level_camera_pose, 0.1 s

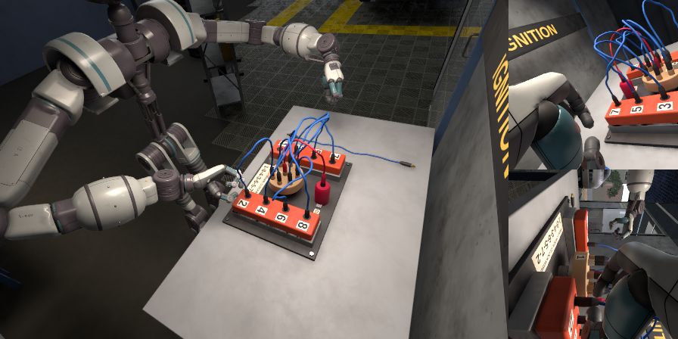R -142 687 585, 80 48 -35, 50 -23 83, 7, tips 25 38 133, 26 78 135, 9 54 94. L 246 609 959, -3 93 -38, -10 37 92, 6, tips 24 -39 133, 26 -77 135, 9 -54 93. Base. Camera 807, -10 70 70, 99 14 0
R465672396580548465550477583007t500500500i500500500m500500500 L562652490497593462490537592006t500500500i500500500m500500500 B500500500

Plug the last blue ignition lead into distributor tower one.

R461669395572561467555478580007 L567656487491590458479539590006
